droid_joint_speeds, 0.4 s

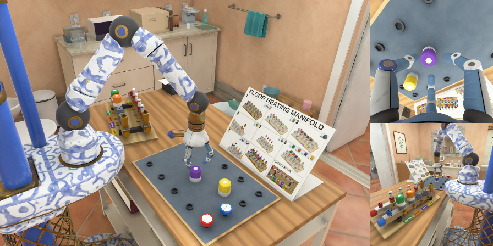R joints 9 32 -30 111 24 44 -78, 419 -229 97, 0 2 -100, 90 43 0, 58, tips 0 -37 147, 32 18 147, -32 18 146. Torso joints 592. Base. Camera -97 -944 801, 47 71 -52, 84 -54 1

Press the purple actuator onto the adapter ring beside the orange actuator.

[0.07, 0.06, 0.03, -0.03, 0.03, -0.02, -0.06, 0.59, 0.000, 0.000, 0.000, 0.000, 0.000, 0.000, 0.000, 0.000, 0.000, 0.000, 0.000, 0.000, 0.000]
